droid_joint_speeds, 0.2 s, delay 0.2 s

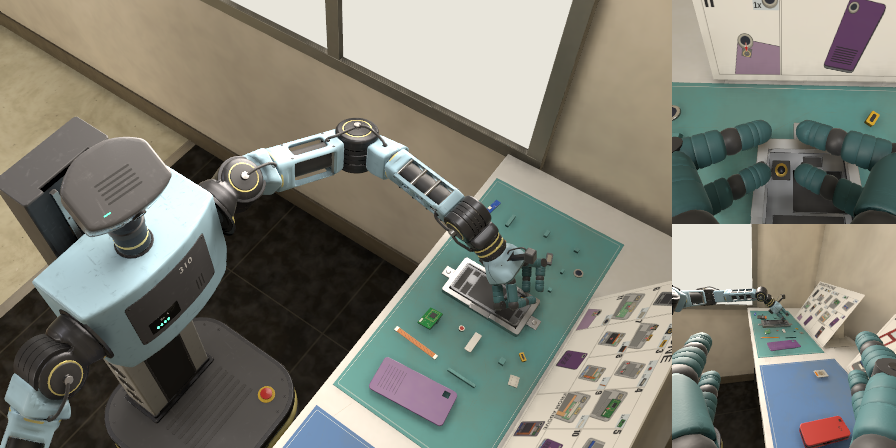R joints 23 57 31 98 -43 93 -132, 391 -335 289, 27 96 -7, 96 -26 10, 112, tips 19 -66 131, 19 66 131, -19 66 131, -19 -66 131. L joints 60 70 -53 90 -117 51 -69, 647 433 41, 76 1 -65, 1 -100 -1, 15, tips 19 16 110, 19 -16 109, -19 -18 109, -19 16 109. Torso joints 521. Base. Camera 763 -325 1290, -36 45 -82, 80 59 -3

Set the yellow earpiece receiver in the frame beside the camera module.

[0.00, 0.00, 0.00, 0.00, 0.00, 0.00, 0.00, 0.00, 0.000, 0.000, 0.000, 0.000, 0.000, 0.000, 0.000, 0.000, 0.000, 0.000, 0.000, 0.000, 0.27, -0.48, -0.09, -0.16, -0.56, 0.68, 0.71, 0.86, 0.000, 0.000, 0.000, 0.000, 0.000, 0.000, 0.000, 0.000, 0.000, 0.000, 0.000, 0.000, 0.000, 0.000, 0.000, 0.00]
